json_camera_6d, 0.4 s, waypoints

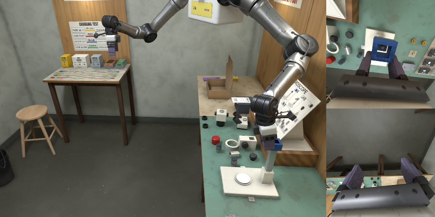R -303 -351 1433, 2 88 48, -3 -48 88, 94. L 412 136 925, 26 85 45, -10 49 -87, 43. Base. Camera 1587, -3 -87 -49
{"right": {"position": [-0.303, -0.351, 1.433], "rotation": [-1.000, 0.028, -0.013, -0.025, -0.479, 0.878], "gripper": 0.094}, "left": {"position": [0.412, 0.136, 0.925], "rotation": [0.960, -0.183, -0.213, -0.100, 0.486, -0.868], "gripper": 0.043}, "base": [0.000, 0.000, 0.000]}

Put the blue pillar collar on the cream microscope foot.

{"right": {"position": [-0.303, -0.351, 1.432], "rotation": [-1.000, 0.028, -0.013, -0.025, -0.478, 0.878], "gripper": 0.094}, "left": {"position": [0.414, 0.187, 0.953], "rotation": [0.960, -0.182, -0.212, -0.099, 0.486, -0.868], "gripper": 0.033}, "base": [0.000, 0.000, 0.000]}
